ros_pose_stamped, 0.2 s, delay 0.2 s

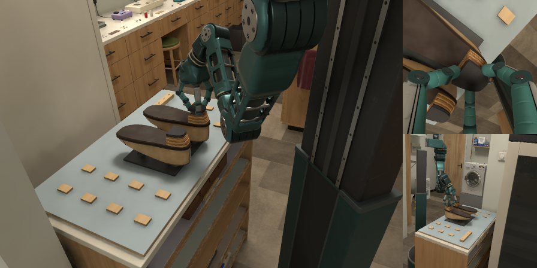R 98 -430 163, 0 0 -100, -76 64 0, 40, tips 0 -25 151, 26 15 152, -26 15 152. Base. Camera 351 427 664, -24 -79 -57, -94 33 -5
pose: {position: {x: 0.0985, y: -0.4304, z: 0.1628}, orientation: {x: -0.421, y: 0.907, z: 0.001, w: 0.000}}
gripper: {position: 0.0400}
thumb: {thumb_x: 0.0000, thumb_y: -0.0254, thumb_z: 0.1509}
index: {index_x: 0.0257, index_y: 0.0148, index_z: 0.1517}
middle: {middle_x: -0.0258, middle_y: 0.0149, middle_z: 0.1517}
base: {forward: 0.0000, left: 0.0000, turn_left: 0.000}

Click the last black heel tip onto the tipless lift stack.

pose: {position: {x: 0.0989, y: -0.4304, z: 0.1538}, orientation: {x: -0.421, y: 0.907, z: 0.001, w: 0.000}}
gripper: {position: 0.0253}
thumb: {thumb_x: 0.0000, thumb_y: 0.0005, thumb_z: 0.1381}
index: {index_x: -0.0143, index_y: -0.0042, index_z: 0.1247}
middle: {middle_x: 0.0141, middle_y: -0.0030, middle_z: 0.1257}
